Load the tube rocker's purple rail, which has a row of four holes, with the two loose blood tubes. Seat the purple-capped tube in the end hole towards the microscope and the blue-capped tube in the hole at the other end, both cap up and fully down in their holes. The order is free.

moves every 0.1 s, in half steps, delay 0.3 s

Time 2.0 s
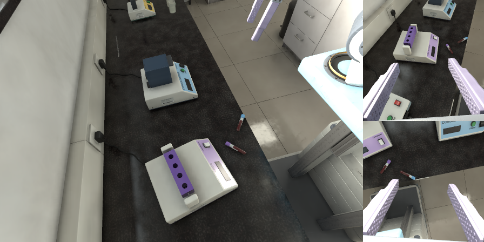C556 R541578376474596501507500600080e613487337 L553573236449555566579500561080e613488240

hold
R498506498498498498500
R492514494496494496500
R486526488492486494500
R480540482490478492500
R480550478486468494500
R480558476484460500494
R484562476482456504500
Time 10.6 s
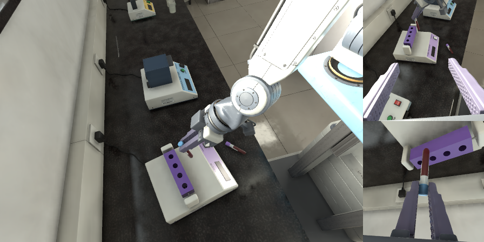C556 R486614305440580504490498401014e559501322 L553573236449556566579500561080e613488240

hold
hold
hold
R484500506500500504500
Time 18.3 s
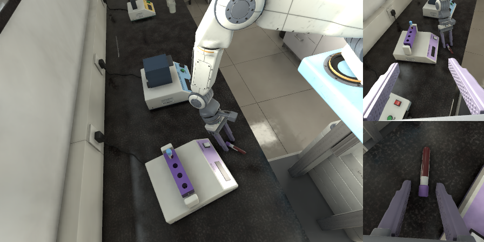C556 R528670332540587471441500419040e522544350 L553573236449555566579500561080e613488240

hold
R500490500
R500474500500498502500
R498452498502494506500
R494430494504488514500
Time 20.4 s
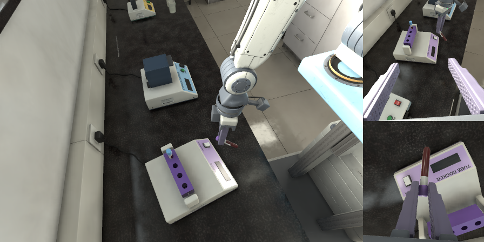C556 R514632318486599492496491400014e555502331 L553573236449555566579500561080e613488240

R451456442498470540500
R449456440496470540500
R449460440496470542500
R447464440496472542500
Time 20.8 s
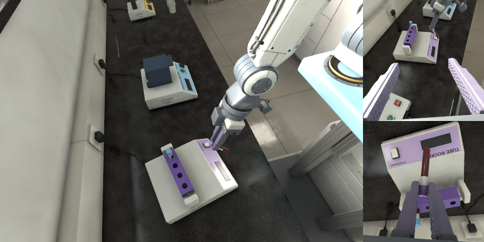C556 R507624309466593488515492401014e560499329 L553573236449555566579500561080e613488240

R451468444496474540500
R454474452494478534500
R460482462494482528500
R464488470496488520500
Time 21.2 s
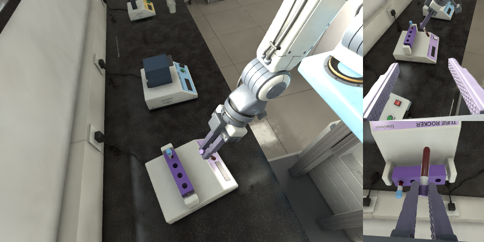C556 R499618300448583479532496405014e561499326 L553573236449555566579500561080e613488240

R474494480498492512500
R484496488
hold
R498500500500500502500
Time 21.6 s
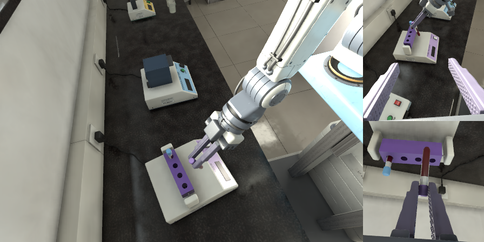C556 R493615294439574472541499409014e558501324 L553573236449555566579500561080e613488240

hold
hold
hold
R488500488498500504500
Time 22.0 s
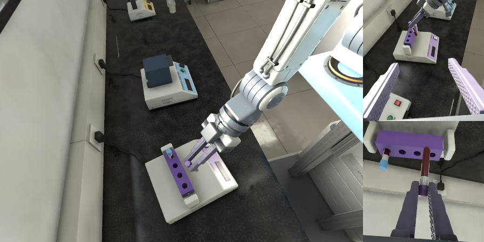C556 R491615293438573471542500409014e558501324 L553573236449555566579500561080e613488240

R478500478496500510500
R472500468490500520500
R474500468486500528500
R482502472484500530500
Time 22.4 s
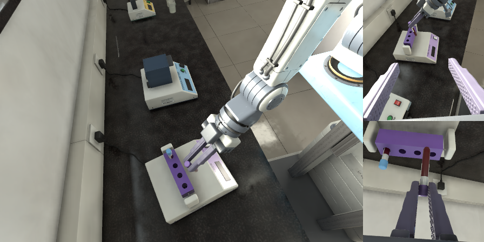C556 R490615292436571471542500409014e557502323 L553573236449555566579500561080e613488240

R488506480486500530500
R492512486490500522500
R496518492494500516500
R496522494496500508500
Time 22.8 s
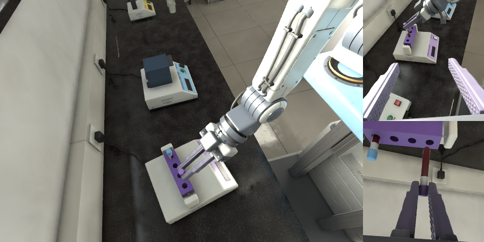C556 R486615287426559466542500409014e552508319 L553573236449555566579500561080e613488240

R498522498
R500522498
R500522500
R500526500
